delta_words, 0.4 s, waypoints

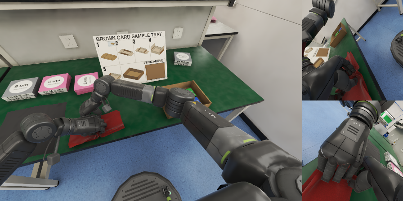R -264 522 282, -1 100 -1, -92 -1 -40, 15, tips 15 33 123, 21 62 125, 4 64 125, -12 63 122, -28 64 109. L -231 521 214, -5 98 20, -92 3 -39, 14, tips 15 -34 124, 20 -62 124, 4 -65 125, -13 -63 122, -27 -65 109. Base. Head -17 43. Camera 536, 4 78 62, 100 -5 0

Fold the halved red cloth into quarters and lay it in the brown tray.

R right 1 down 5 away 1 tipaway 0 close 15t501518494i500491497m500495499r500495500l500495500 L left 1 down 4 tipaway 0 close 14t503480493i500509498m500506498r500503500l500503500 E500500
